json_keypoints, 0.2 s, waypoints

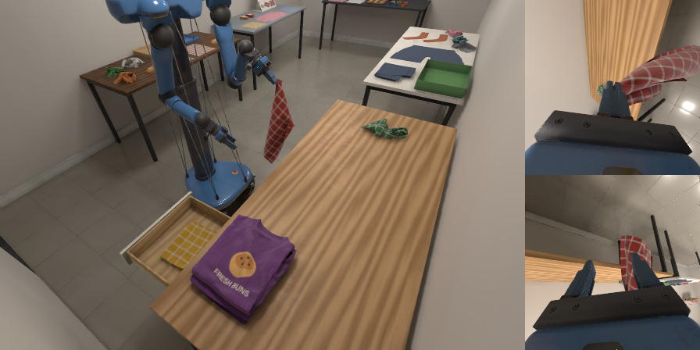R 390 -156 882, 54 41 -74, -67 73 -8, 65. L 523 79 1190, 77 0 -64, -63 12 -76, 2. Base. Camera 1247 -1082 1798, -42 59 -68, 83 55 -4
{"right": {"points": [325.3, -205.5, 970.4, 418.4, -187.6, 885.5, 360.9, -125.1, 878.4]}, "left": {"points": [430.3, 78.1, 1267.1, 515.5, 80.0, 1181.8, 529.7, 77.3, 1198.9]}, "base": [0.0, 0.0, 0.000]}

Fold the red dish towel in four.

{"right": {"points": [321.5, -200.6, 965.8, 415.2, -183.7, 881.3, 360.0, -119.1, 875.8]}, "left": {"points": [429.8, 78.5, 1269.0, 516.2, 78.3, 1185.1, 529.2, 79.0, 1201.0]}, "base": [0.1, 0.1, 0.000]}
